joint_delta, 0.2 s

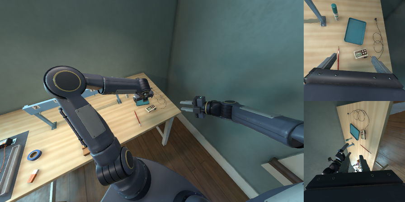R joints -5 30 9 103 55 42 -7, 481 43 255, 14 87 -47, -30 -41 -86, 31. L joints 41 21 46 112 109 -52 90, 487 321 181, 38 26 -89, 71 -70 10, 110. Torso joints 524. Camera 45 36 717, 61 30 -73, 44 -90 0

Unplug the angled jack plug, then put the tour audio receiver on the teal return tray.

R467498499488464459478500 L416615450438458424601500
